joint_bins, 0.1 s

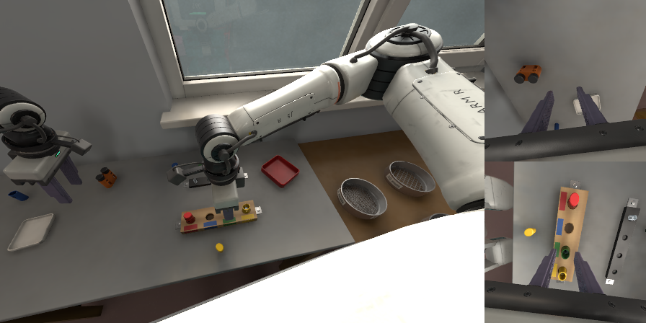R joints 100 21 -106 116 -87 75 11, 344 -43 60, 0 0 -100, 99 -12 0, 39. L joints 99 49 -106 91 -100 92 -56, 515 371 92, 4 33 -94, -99 12 0, 50. Torso joints 327. Base. Camera 144 -23 493, 62 -19 -76, -30 -95 0

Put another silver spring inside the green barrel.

128 128 128 128 128 128 128 99 128 128 128 128 128 128 128 100 128 128 128 128
